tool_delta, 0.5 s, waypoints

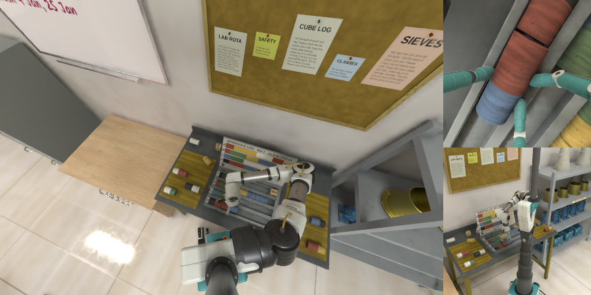R 56 1142 230, 0 100 -3, 35 3 94, 41, tips 0 -37 199, 17 13 197, -17 14 197. Base. Head -10 59. Camera 1190, 0 86 51, 100 0 0

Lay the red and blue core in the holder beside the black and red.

R503499509500500500484t500523495i500486498m502483497 B500500500
